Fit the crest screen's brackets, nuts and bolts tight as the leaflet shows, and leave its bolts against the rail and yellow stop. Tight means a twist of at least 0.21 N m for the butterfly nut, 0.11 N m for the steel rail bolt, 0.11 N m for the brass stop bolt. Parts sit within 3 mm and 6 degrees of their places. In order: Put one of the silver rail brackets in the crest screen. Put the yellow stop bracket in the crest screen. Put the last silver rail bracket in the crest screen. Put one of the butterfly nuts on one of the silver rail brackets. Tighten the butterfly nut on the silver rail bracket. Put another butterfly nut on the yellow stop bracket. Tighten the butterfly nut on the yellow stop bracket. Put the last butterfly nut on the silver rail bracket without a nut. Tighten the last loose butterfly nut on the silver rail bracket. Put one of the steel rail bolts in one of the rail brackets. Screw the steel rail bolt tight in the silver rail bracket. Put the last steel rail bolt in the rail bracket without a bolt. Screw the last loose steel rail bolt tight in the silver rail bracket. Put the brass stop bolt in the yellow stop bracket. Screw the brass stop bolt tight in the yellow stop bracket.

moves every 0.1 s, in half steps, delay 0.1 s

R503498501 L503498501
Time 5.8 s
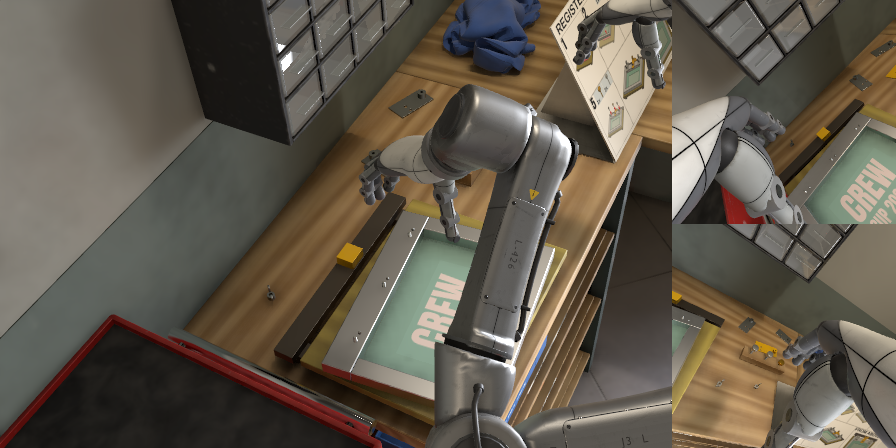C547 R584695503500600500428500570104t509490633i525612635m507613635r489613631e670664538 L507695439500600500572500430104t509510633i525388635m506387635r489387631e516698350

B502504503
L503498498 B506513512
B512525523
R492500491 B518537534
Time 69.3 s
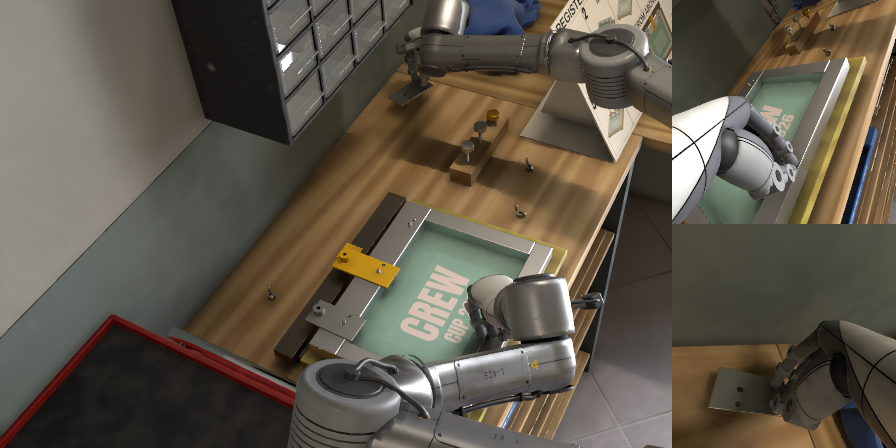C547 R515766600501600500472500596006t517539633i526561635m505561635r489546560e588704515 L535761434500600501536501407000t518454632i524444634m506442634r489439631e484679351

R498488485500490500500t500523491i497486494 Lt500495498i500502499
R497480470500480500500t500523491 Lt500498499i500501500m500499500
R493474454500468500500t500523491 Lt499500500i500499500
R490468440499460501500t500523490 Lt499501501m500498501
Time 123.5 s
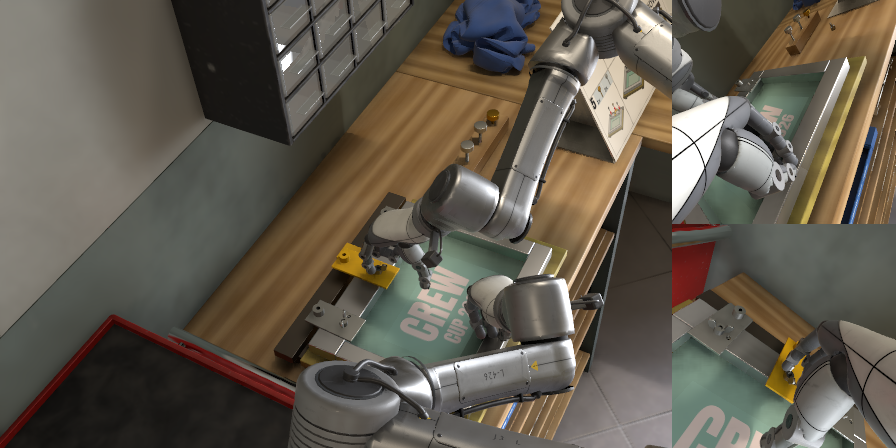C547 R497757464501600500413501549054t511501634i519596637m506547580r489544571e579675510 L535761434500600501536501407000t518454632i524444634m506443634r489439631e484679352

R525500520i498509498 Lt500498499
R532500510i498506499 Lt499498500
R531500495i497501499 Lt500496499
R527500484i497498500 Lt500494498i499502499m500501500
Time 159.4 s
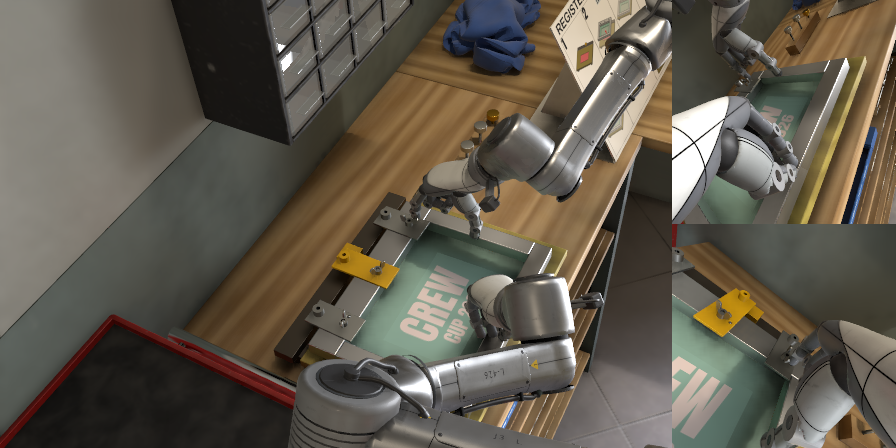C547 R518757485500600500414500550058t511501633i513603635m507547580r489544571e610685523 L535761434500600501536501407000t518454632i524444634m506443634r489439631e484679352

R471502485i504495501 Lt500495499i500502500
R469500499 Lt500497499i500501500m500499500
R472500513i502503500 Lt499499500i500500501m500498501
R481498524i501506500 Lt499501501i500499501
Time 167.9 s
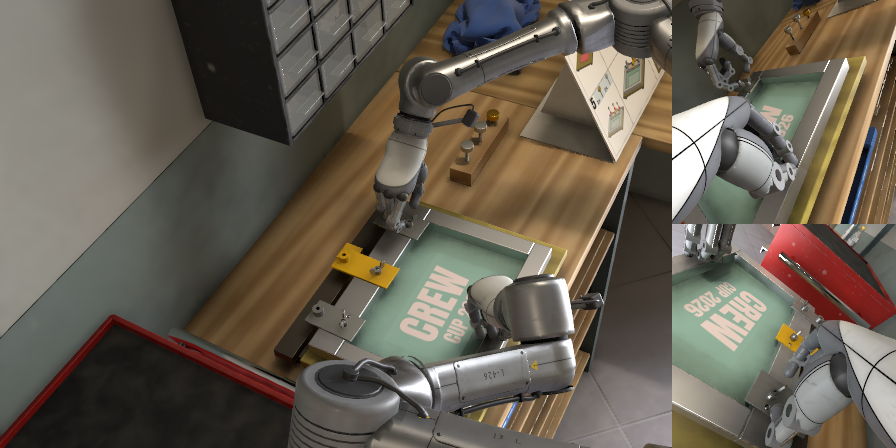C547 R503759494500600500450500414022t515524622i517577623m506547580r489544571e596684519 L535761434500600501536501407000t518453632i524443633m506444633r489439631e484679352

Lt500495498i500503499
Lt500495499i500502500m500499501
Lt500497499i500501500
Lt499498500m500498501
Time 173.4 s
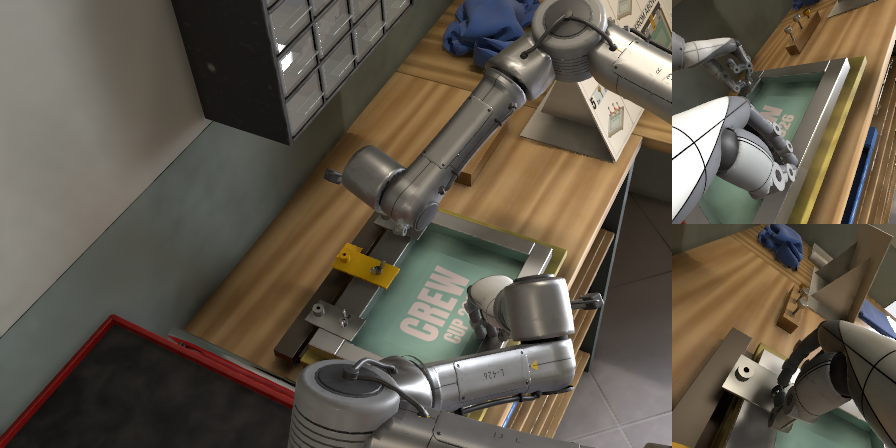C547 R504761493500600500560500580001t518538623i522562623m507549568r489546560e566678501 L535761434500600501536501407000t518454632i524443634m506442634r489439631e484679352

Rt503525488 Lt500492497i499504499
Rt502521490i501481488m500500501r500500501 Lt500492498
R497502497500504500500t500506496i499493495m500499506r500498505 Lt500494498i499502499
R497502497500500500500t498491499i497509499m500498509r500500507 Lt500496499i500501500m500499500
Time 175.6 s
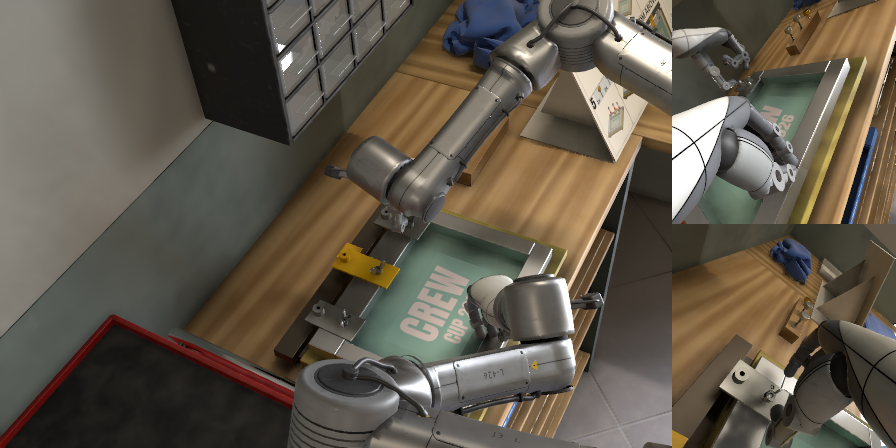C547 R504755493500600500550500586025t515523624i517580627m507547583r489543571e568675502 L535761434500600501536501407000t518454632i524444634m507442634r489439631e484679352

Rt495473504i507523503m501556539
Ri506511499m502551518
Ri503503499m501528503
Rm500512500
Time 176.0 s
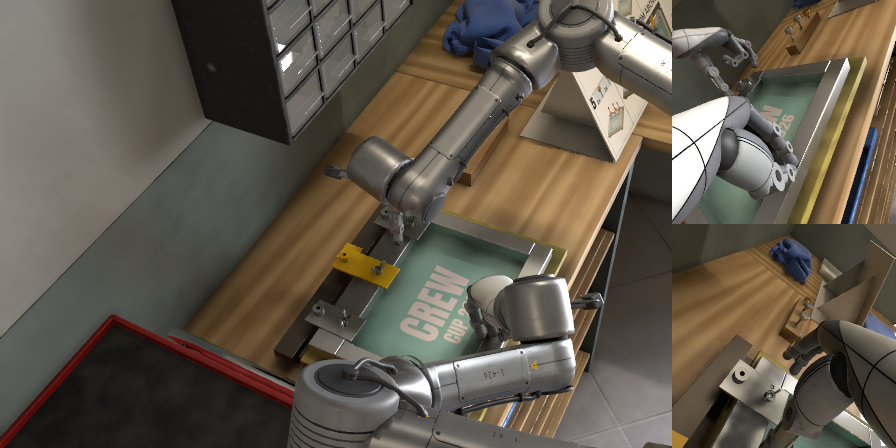C547 R504755493500600500550500586101t509491633i525611635m507605635r489543571e568675502 L535761434500600501536501407000t518454632i524444634m507442634r489439631e484679352

Rt500501500m500499500
R503492505500496500500t501505501i500500499m500494500
R508482515500490500500t501509501i500497500m500490500
R519472533500482500500t502510500i500494499m500490500
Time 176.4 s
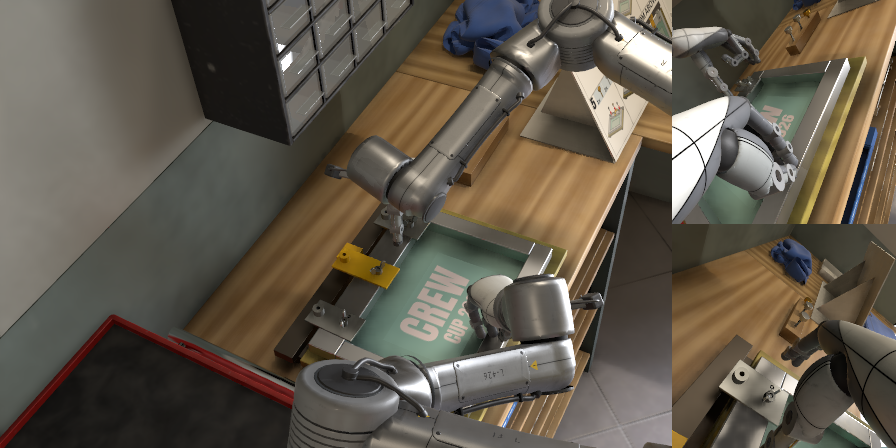C547 R504755494500600500549500587100t509492634i525608636m507608635r489543571e568674502 L535761434500600501536501407000t518454632i524444634m507442634r489439631e484679352

R530462554500472500500t502510500i500496498m500489500e556468534
R537462570500466500500t502509500m500489500
R541470580500464500500t502509500i500496499m500489500 Lt500498500m499499501
R545484588500462500500t502510500i500493500m500489500
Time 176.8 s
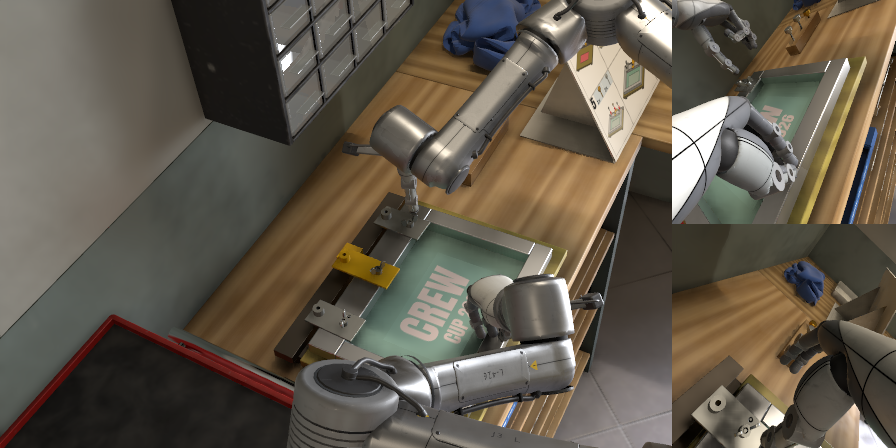C547 R510748504500600500532500595077t511505634i525600635m507595635r489543571e580668509 L535761434500600501536501407000t518454632i524444634m507442634r489439631e484679352

R546496589500462500500t502510500i500490500m500490500
R552508586500462500500t502510500i500490500m500495500e594498533 Lt499499500
R553516582500462500500t500503500i500489500m500497500e598500529 Lt499500500i500499500
R557522575500464503500t500502500i500495500e595506523 Lt499501501i500499501
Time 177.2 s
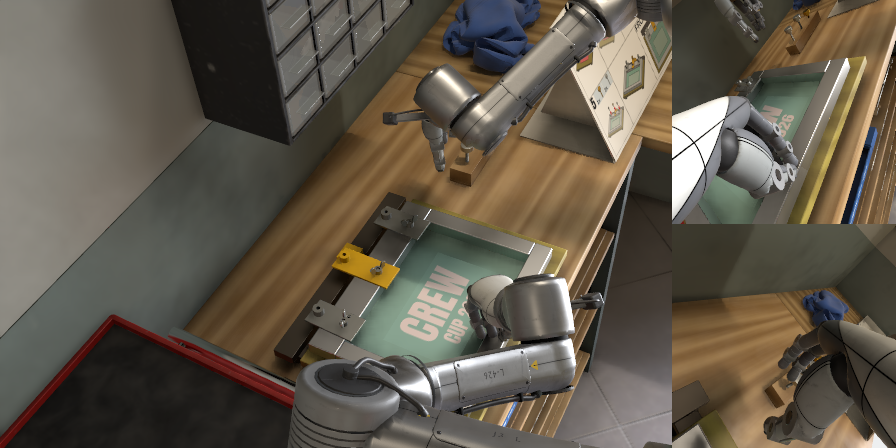C547 R521747526501600500500500600052t513518634i525589635m507583635r489543571e606667520 L535761434500600501536501407000t518454632i524443634m506442634r489439631e484679352

R559530566500464503500t500502500i500495500 Lt499502501i500498501m500498501
R551526551500470503500i500499500m500498500 Lt499501501i500499501
R537520531500478503500t501514498i500493499m500492498r500501498
R522512514501488501500t500501500i500498500m501500500r500500501 Lt499503501i500498501
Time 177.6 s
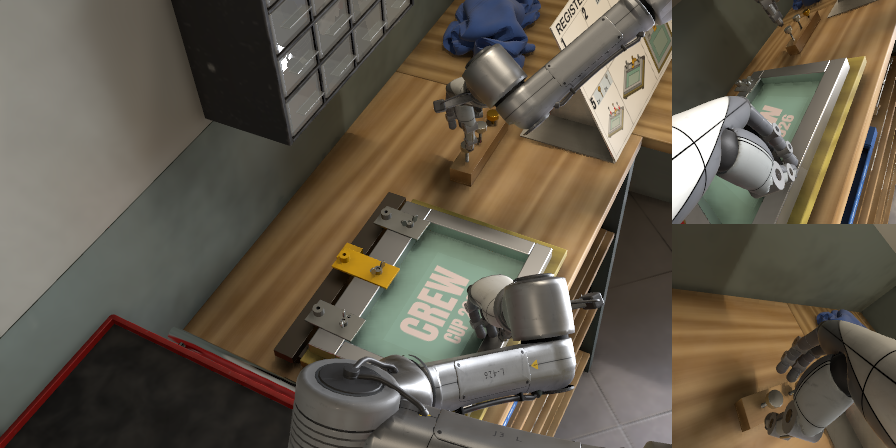C547 R533752539500600500476500597046t514520634i525583635m507581635r489543571e623668522 L535761434500600501536501407000t518454633i524443634m506442634r489439631e484679352

R509506505500496500500m500502500r500500501
R500502500 Lt499504501i501497501
hold
Lt499505501
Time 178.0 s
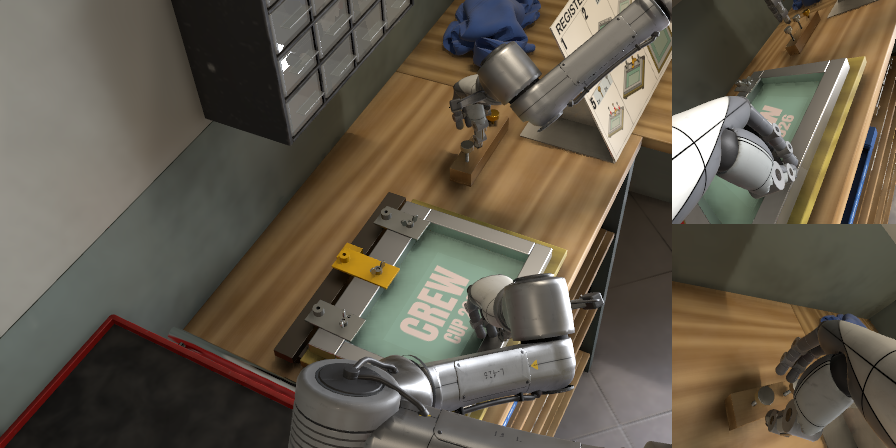C547 R534754540500600500472500596044t514521634i525581635m507581635r489543572e625669523 L535761434500600501536501407000t518454632i524444634m506442634r489439631e484679352

R497500497 Lt499503501
R494504497 Lt499500501i500499501m500499501
R494512497 Lt500496499i500501500m501500500
R491518498 Lt500494498i500502499m500501500
R493520499 Lt500497499i500501500m501500500
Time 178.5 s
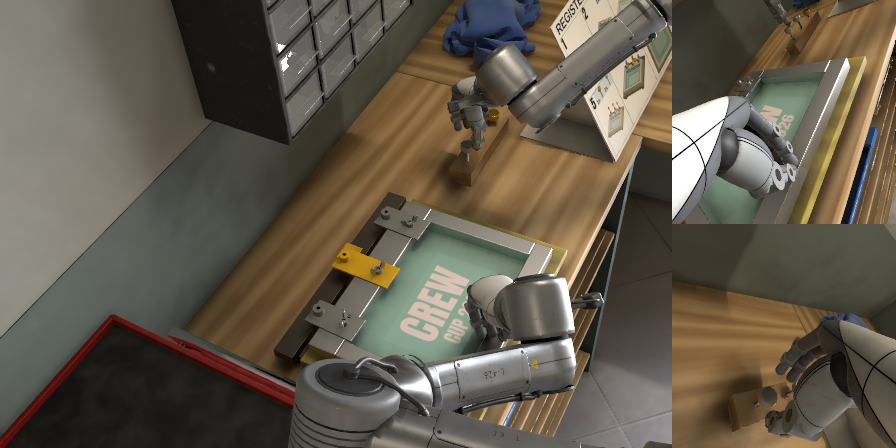C547 R533756540500600500473500596044t514521634i525581635m507581635r489543572e623670523 L535761434500600501536501407000t518454633i524444634m506442634r489439631e484679352

R496520499 Lt499499500i500499500m500499500
R499518499
R500512497 Lt499501501m500498501
Lt499500500m500499501
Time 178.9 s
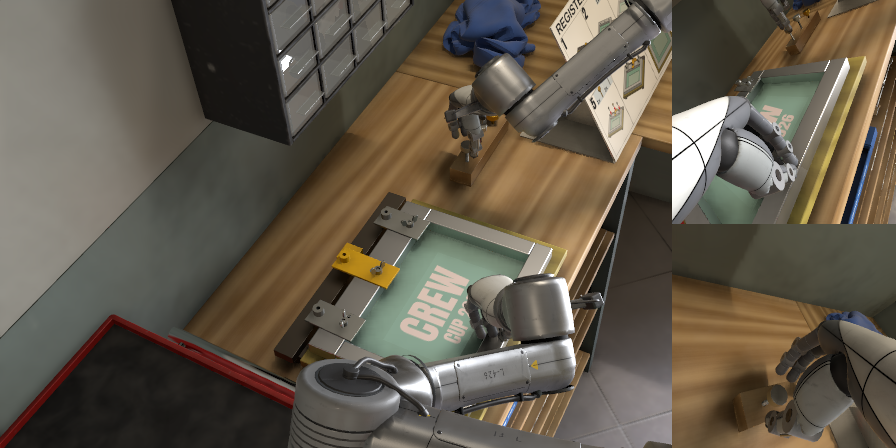C547 R533760540500600500473500596044t514521634i525581635m507581635r489543572e621672523 L535761434500600501536501407000t518454632i524443634m507442634r489439631e484679352

R501502499 Lt500498499i500502500m500500501
R500500500 Lt500498499
Lt500497499
Lt500495499
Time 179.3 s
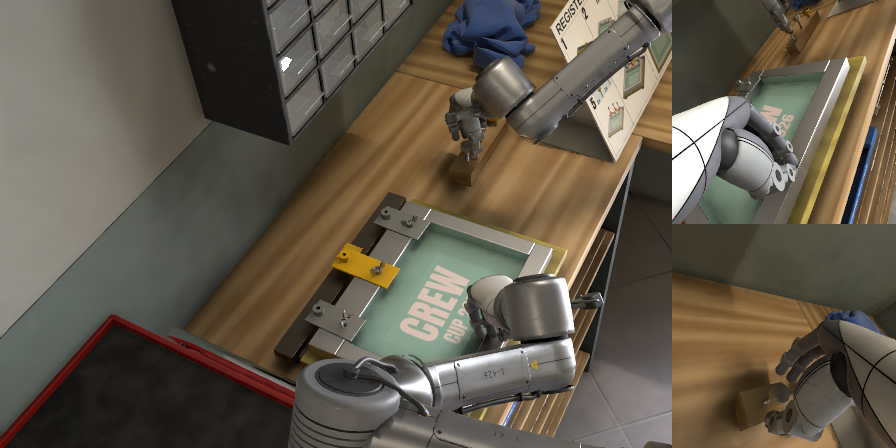C547 R533760540500600500473500596044t514521634i525581635m507581635r489543572e621672523 L535761434500600501536501407000t518454632i524444634m506443634r489439631e484679352

Rt501504500i500496500m500497500 Lt500495499m500499500
Rt501507500i500493500m500493500 Lt500496499
Rt502510500i500490500m500490500 Lt500498499
Rt502511500i500489500m500489500 Lt499500500i500499500
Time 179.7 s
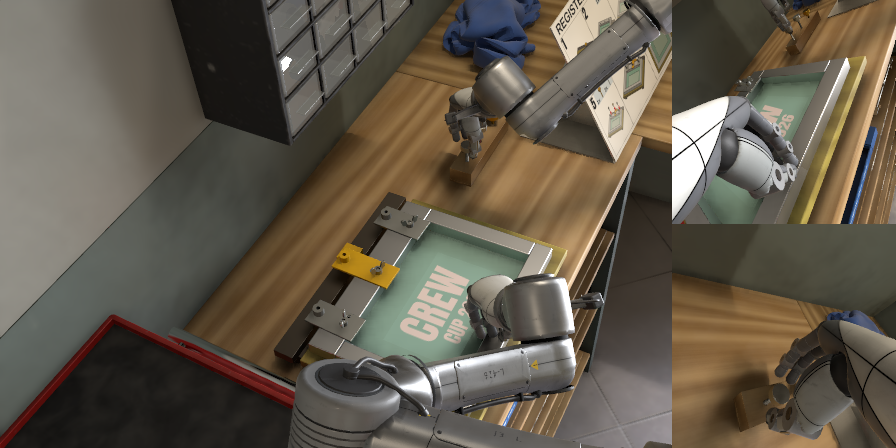C547 R533760540500600500473500596032t515527634i525575635m507575635r489543572e621672523 L535761434500600501536501407000t518454632i524444634m506442634r489439631e484679352

Rt499500500i500499500m501500500 Lm500499501
Rt500504499i500497499m500498499r500500498 Lt500498500i500500501
Rt501509498i500495499m500496499r500500497 Lt500494498i499503499m500501500
Rt501512497m499493498r500500497 Lt500491497i499504499
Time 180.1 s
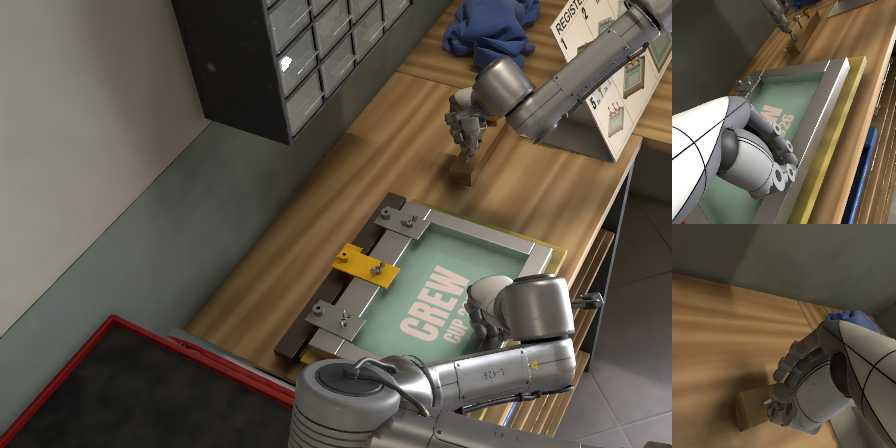C547 R533760540500600500473500596020t516533633i525569635m507570635r489543570e621672523 L535761434500600501536501407000t518454632i524444634m506442634r489439631e484679352

Rt499497501i500502501m500501501r500500501 Lt500493498i499503499
Rt499500500i500501500m500501500 Lt500495499i500502500
R500494497t500505499i499498499m500498499r500500499 Lt500497499i500501500m500499500
R500488497t501511497i499494498m500494498r500500497 Lt499499500i500500501m500499501
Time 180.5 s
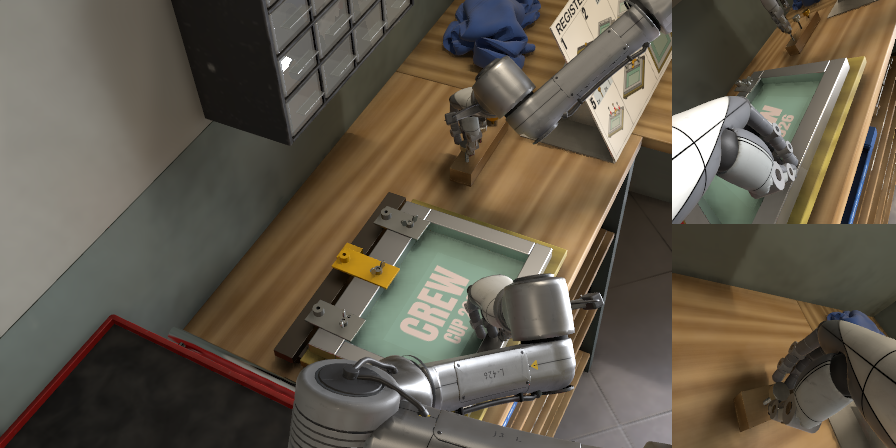C547 R533760540500600500473500596020t516534634i525569635m507570635r489543570e621672523 L535761434500600501536501407000t518454633i524444634m506443634r489439631e484679352

R499478499t501510498 Lt499501500i500499500m500498501
R500466500t500509498r500500497 Lt499502501i500498501
R501458499t500509498r500500497e504478496 Lm500498501
R500456497t500509497
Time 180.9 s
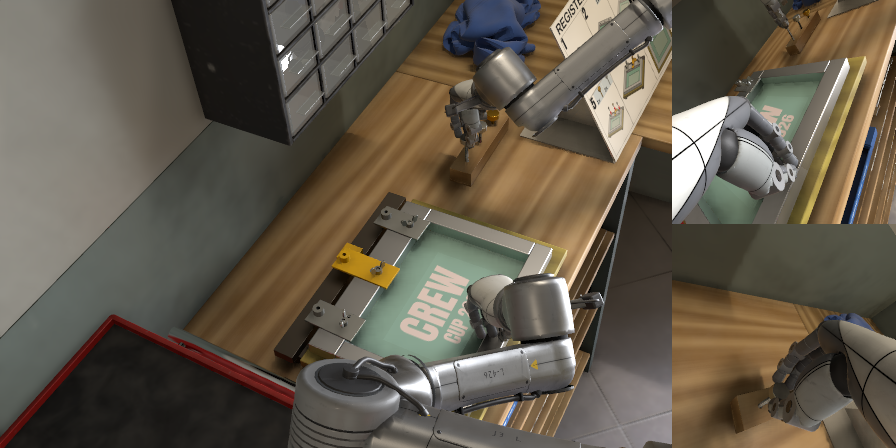C547 R533755540500600500473500596018t516535634i525568635m507569635r489543566e623670523 L535761434500600501536501407000t518454632i524444634m506442634r489439631e484679352

R499462499t500509497r500501497 Lt499501501
R499474499t500509497r500501497
R500486497t500508498r500501497 Lt499503501
Rt500508498r500501498 Li500497501
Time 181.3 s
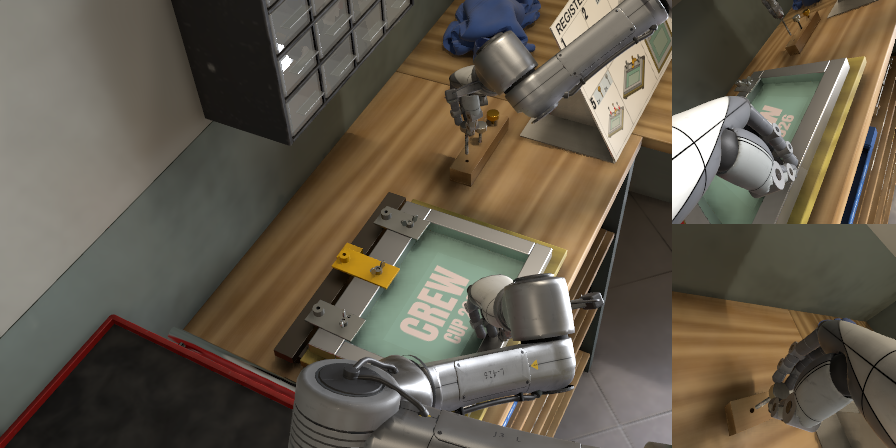C547 R533748540500600500473500596017t516535634i525568635m507569635r489545562e624666522 L535761434500600501536501407000t518454633i524444634m506442634r489439631e484679352

R500496500t500508498r500501498 Lt499504501m500498501
Rt500509497r500501499
R499498499t500509497r500501499 Li501497501
R494496492500496500500t500509497 Lt499502501i501498501
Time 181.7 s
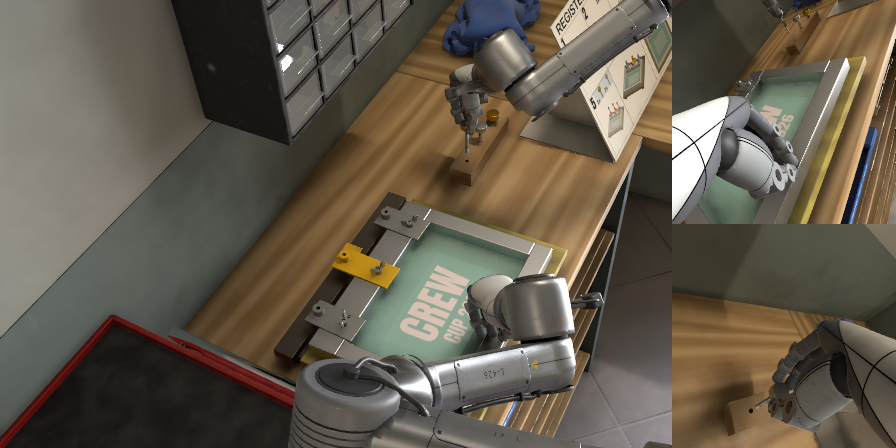C547 R533748540500600500473500596017t516535633i525568635m507569635r489546560e624666522 L535761434500600501536501407000t518454632i524444634m506442634r489439631e484679352

R488490484500488500500t500509498 Lt499500501i500499501m500499501
R476480467501474501500t500509498 Lt499499500
R462472450501460501500t500509498
R451470435500452500500t500509497e483486495 Lt499501500
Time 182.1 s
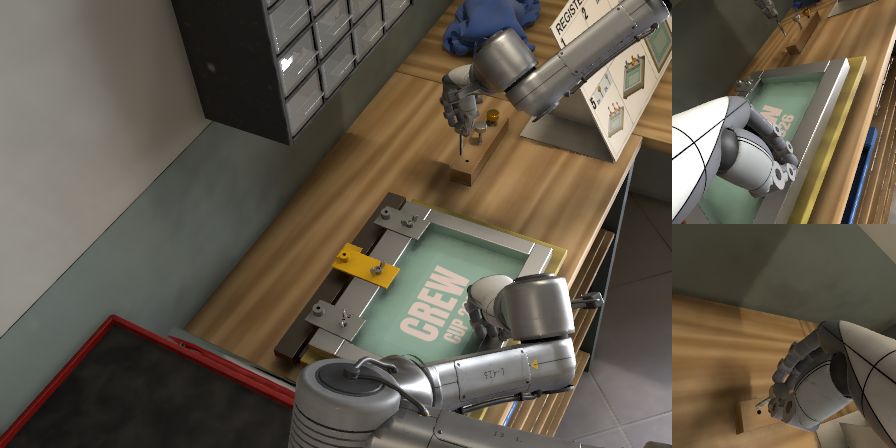C547 R528744534500600500456499590017t516535634i525568635m507569635r489546560e624665522 L535761434500600501536501407000t518454633i524444634m506442634r489439631e484679352

R443470425500450500500t500509497 Lt499502501i500498501
R439472418500450500500t500509497 Lt499503501m500498501
R439476416499452499500t499509497 Li501497501
R439480416497454500500t499509498 Lt499504501
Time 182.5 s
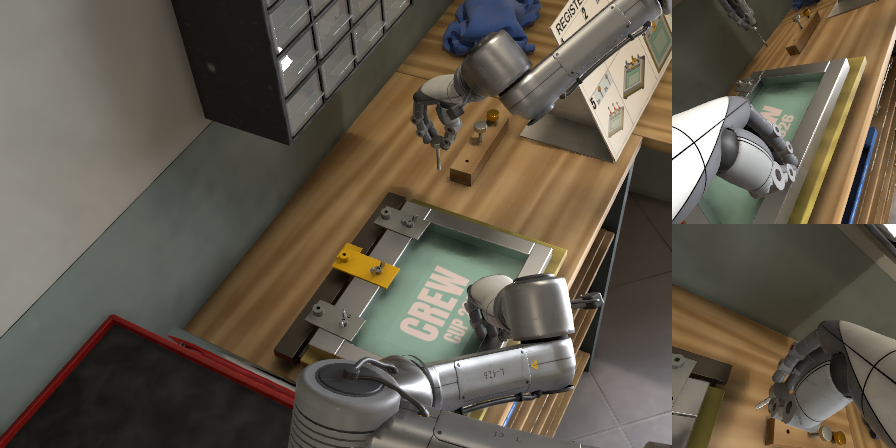C547 R515739517501600501426500567017t516535633i525568635m507569635r489546560e618663521 L535761434500600501536501407000t518454633i524444634m506442634r489439631e484679352

R439484416499454501500t499509498e451494491
R440486414499456501500t499509498e444492488
R438488413500456500500t499509497e443492486 Lt499501501i500498501
R438490413500458500500t499509497e437496484 Lt500499500i500499500m500499500
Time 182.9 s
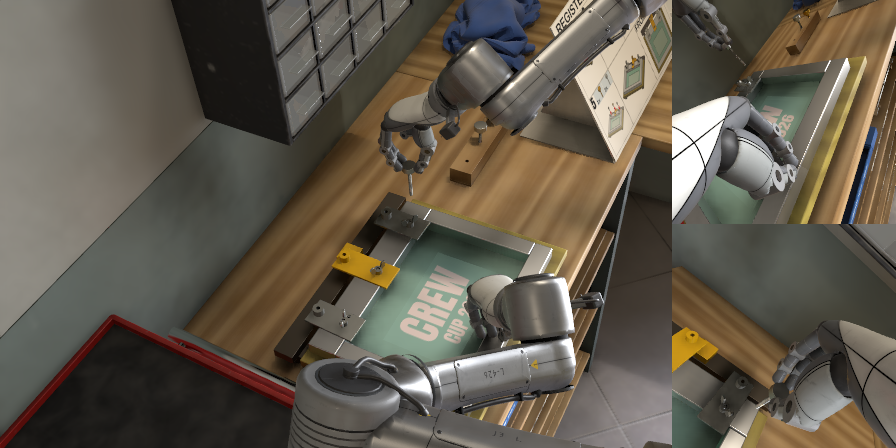C547 R504736501500600500410500543017t516535634i525568635m507569635r489546560e610662519 L535761434500600501536501407000t518455632i524444634m506442634r489439631e484679352

R438492413499458501500t499509497e438498482 Lt500497499i500500501
R440494414499456501500t499509497e438498479 Lt500498499
R439498416499456501500t499509497e432500474 Lt500498499i500501500
R437500414500456500500t499509497i500496499e427500470 Lt500497499
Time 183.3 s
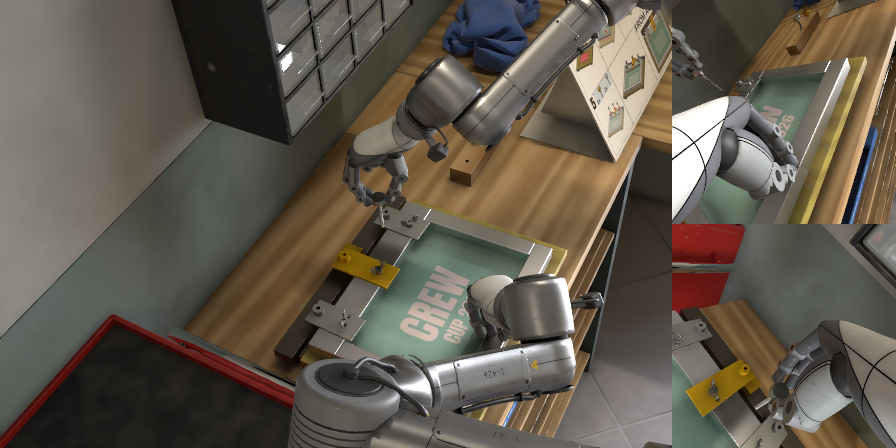C547 R489735481500600501400500508017t516535633i525568635m507569635r489546560e593660514 L535761434500600501536501407000t518455632i524445634m506441634r489439631e484679352

R437502414500454500500t499509498e424500465 Lt500497499i500499500
R437508414499452501500t499509498e426500460 Lt500494499i500501500m500501500
R439512418499452501500t499509498 Lt500491498i499503499m500502500
R441514425500452500500t499509497 Lt500490497i499504499
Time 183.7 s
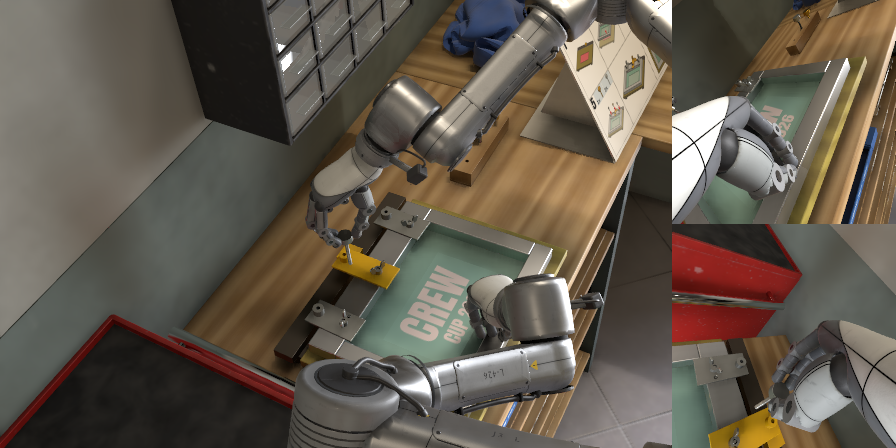C547 R477736464501600501403501477017t516535634i526568635m507569635r489546560e581660507 L535761434500600501536501407000t518454632i524444634m506442634r489439631e484679352

R442518432500452500500t499509497 Lt500492497i499503499
R454518446499458501500t499509497m500495498 Lt500496498i500502499m500499500
R471514463499470501500t499509497 Lt499499500i500501500
R488508481500484503500t499509497 Lt499501501i500499501m500498501
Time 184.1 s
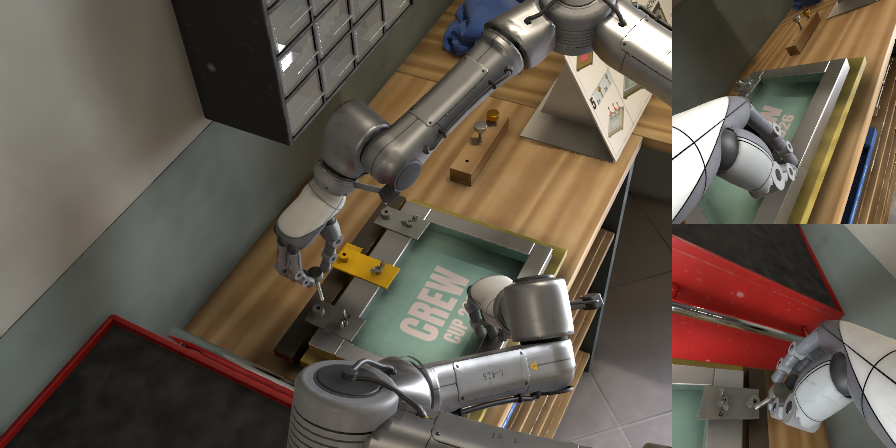C547 R466740451501600500417501445017t516535633i526568635m507569635r489546560e564666497 L535761434500600501536501407000t518454632i524443634m506443634r489439631e484679352

R495502493t499509497 Lt499501501
Rt499509498
R500500500500500500500t499509498 Lt499503501i500498501m500498501
Rt499509498
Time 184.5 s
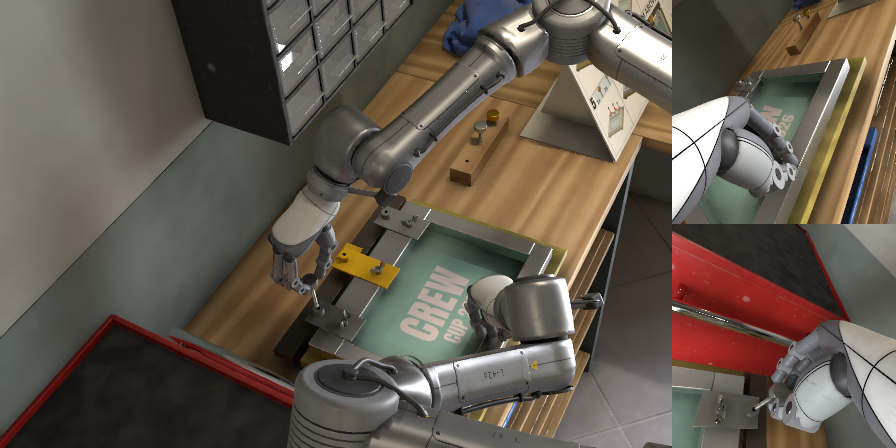C547 R465741450500600501418500443017t516535634i526568635m507569635r489546560e564667497 L535761434500600501536501407000t518454633i524443634m506442634r489439631e484679352

Rt499509497 Lt499504501i501497501
Rt499509497
R501500501t499509497 Lt499505501
R504502501t499509497
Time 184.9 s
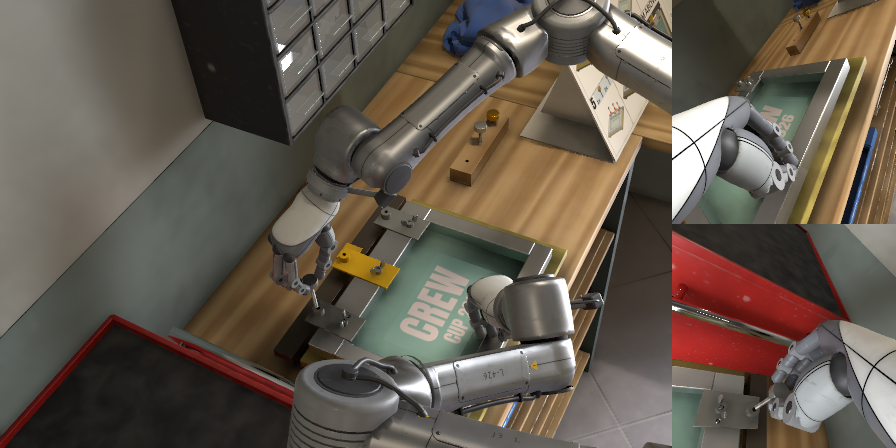C547 R465741450500600501418500443017t516535633i526568635m507569635r489546560e564667497 L535761434500600501536501407000t518454632i524444634m506442634r489439631e484679352

R504502501t499509497 Lt499503501
R503502500t499509497 Lt499500500i500499500m500499500
Rt499509498 Lt500496499i500501500
Rt499509498 Lt500495499m501500500
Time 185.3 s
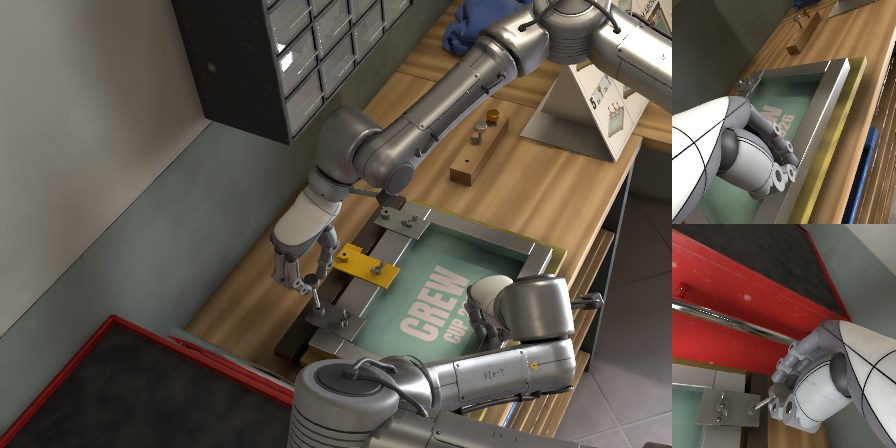C547 R465741450500600501418500443017t516535633i526568635m507569635r489546560e564667497 L535761434500600501536501407000t518454632i524443634m506442634r489439631e484679352

R500500500t499509498 Lt500492498i499504499m500501500
Rt499509497 Lt500491497m500502500
Rt499509497 Lt500493498i499503499m500501500
Rt499509497 Lt500497499i500501500m500499500
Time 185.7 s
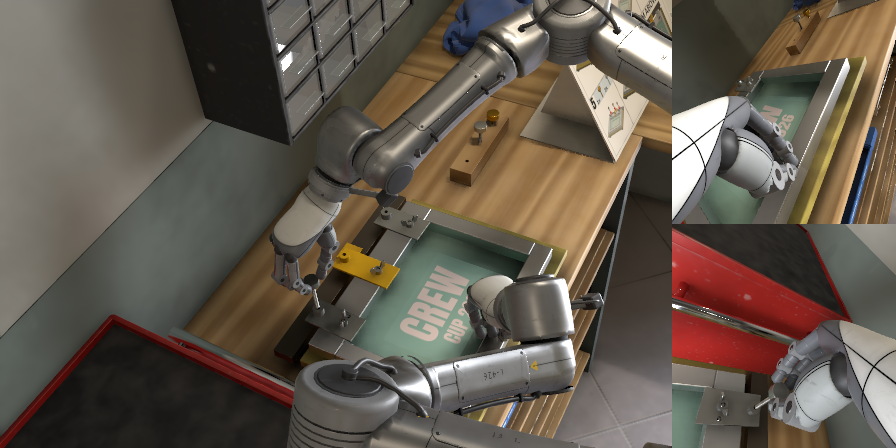C547 R465741450500600501418500443017t516535633i526568635m507569635r489546560e564668497 L535761434500600501536501407000t518454632i524443634m506443634r489439631e484679352

Rt499509497 Lt499499500i500500501
R503500500t499509497 Lt499501501i500499501m500498501
Rt499509497 Lt499502501
R503500500t499509498 Lt499503501i500497501
Rt499509498 Lm500499501
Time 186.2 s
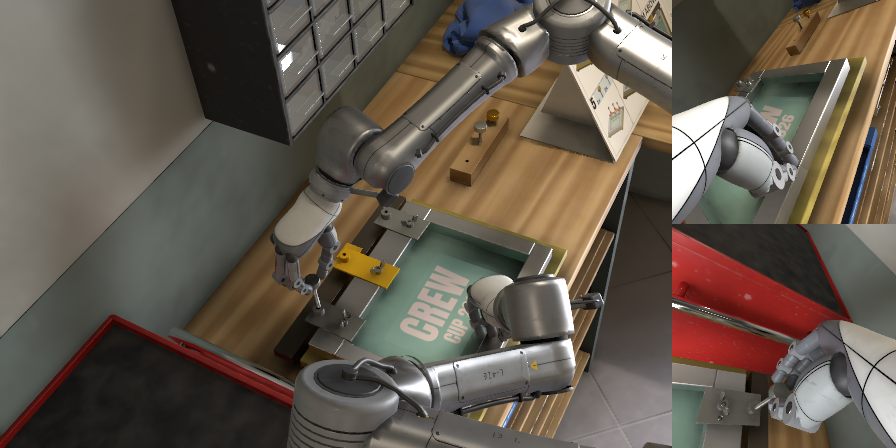C547 R466741450500600501418500443017t516535633i526568635m507569635r489546560e564667497 L535761434500600501536501407000t518454633i524444634m506442634r489439631e484679352

Rt499509498 Lt499504501m500498501
Rt499509497
Rt499509497 Lt499505501i501497501
Rt499509497
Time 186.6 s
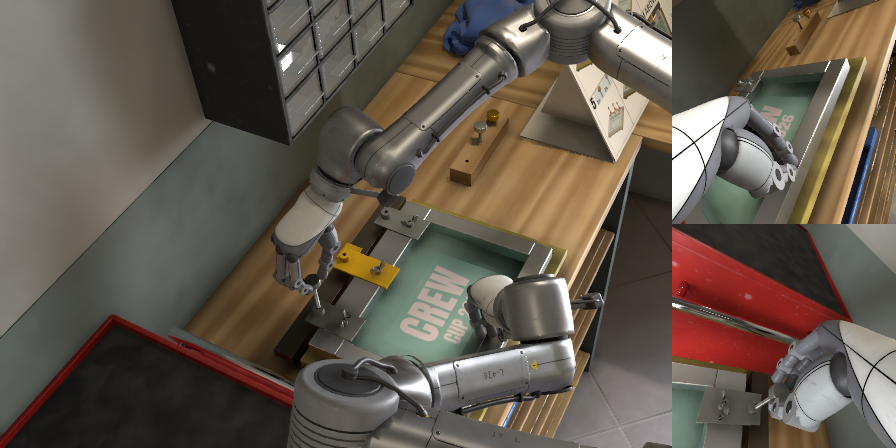C547 R466741450500600501418500443017t516535634i526568635m507569635r489546560e564668497 L535761434500600501536501407000t518454633i524444634m506442634r489439631e484679352

R499500499t499509497 Lt499504501
Rt499509497 Lt499500501i500499501m500499501
R500498497t499509497 Lt500496499i500501500m500500501
R500498497t499509498 Lt500493498i500502499m500501500
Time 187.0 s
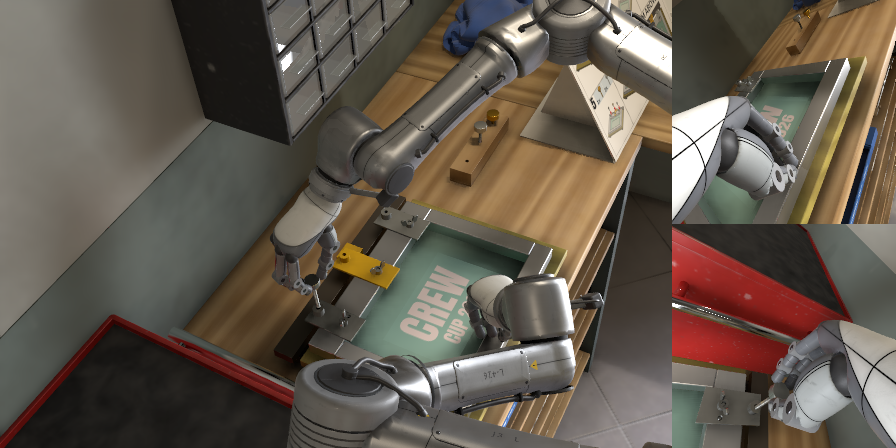C547 R465742450500600501418500443017t516535633i526568635m507569635r489546560e564668497 L535761434500600501536501407000t518454633i524444634m506442634r489439631e484679352

Rt499509498 Lt500495499
Rt499509498 Lt500498499i499500500m500499500
Rt499509497 Lt499500500i500500501
Rt499509497 Lt499503501i500499501m500498501
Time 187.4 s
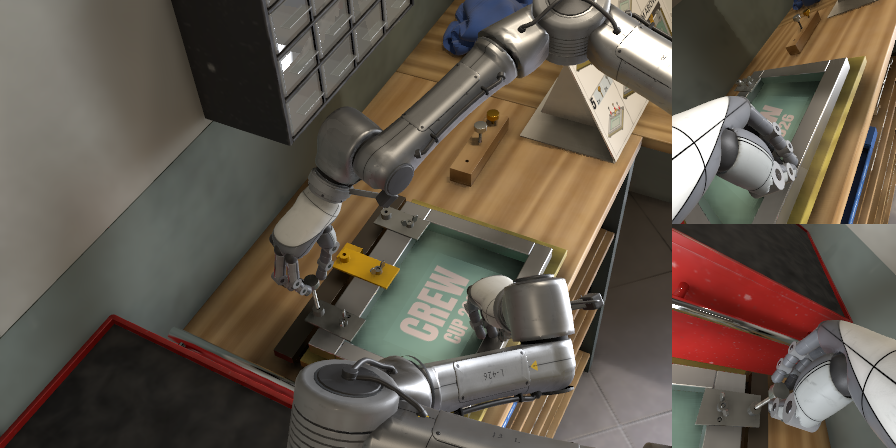C547 R465741450500600501418500443017t516535634i526568635m507569635r489546560e564668497 L535761434500600501536501407000t518453632i524443634m506443634r489439631e484679352

Rt499509497 Lt499501501
R501502499t499509497 Lt499499500i500499500
Rt499509497 Lt499500500
R500504500t499509497 Lt499501501i500498501
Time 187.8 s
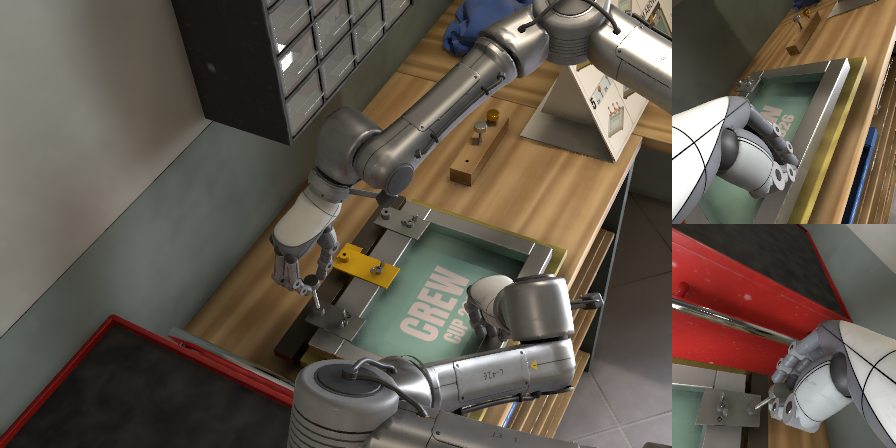C547 R465742450500600501418500443017t516535633i526568635m507569635r489546560e564668497 L535761434500600501536501407000t518454633i524443634m506441634r489439631e484679352

R500504500t499509498
Rt499509498 Lt499499500i500501500
R501502499t499509498 Lt499500500i500499500
Rt499509497 Lt499501500
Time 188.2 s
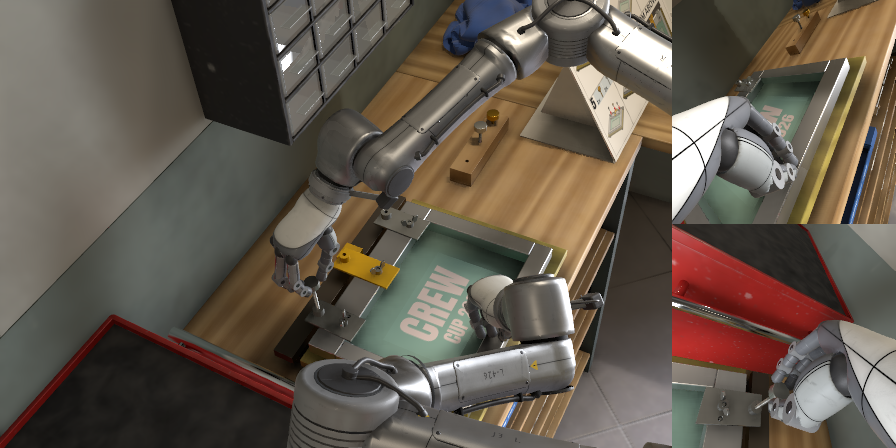C547 R465742450500600501418500443017t516535634i526568635m507569635r489546560e564668497 L535761434500600501536501407000t518454633i524443634m506441634r489439631e484679352

Rt499509497 Lt499503501i500498501
R500500500t499509497 Lt499502501
Rt499509497 Lt499499499i500501500
Rt499509497 Lt500498499m500500501
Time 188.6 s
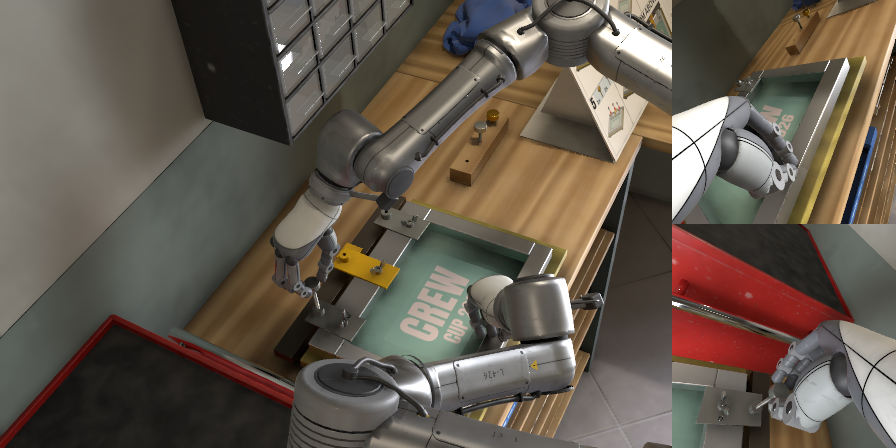C547 R465743450500600501418500443017t516535633i526568635m507569635r489546560e564668497 L535761434500600501536501407000t518454632i524443634m506441634r489439631e484679352

R501500499t499509497 Lt499499500
R501508499t499509498 Lt500497499
R500516500t499509498 Lt500493498i499503499m500501500
R500526500t499509498e491512495 Lt500494498
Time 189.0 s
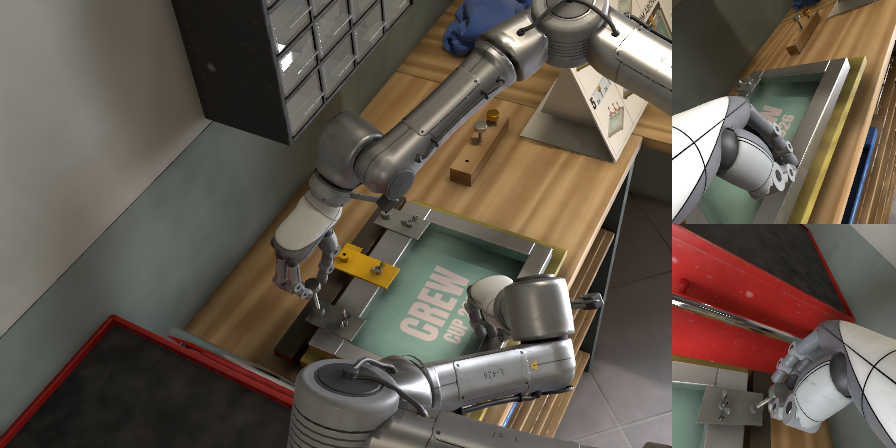C547 R465744450500600501418500443017t516535633i526568635m507569635r489546560e564669497 L535761434500600501536501407000t518454632i524444634m506442634r489439631e484679352

R500532500t499509497 Lt500494499i500502500
R501534499t499509497 Lt500495499m500499500
R501532499t499509497 Lt500496499i500501500
R501526499t499509497 Lt499499500i499500500
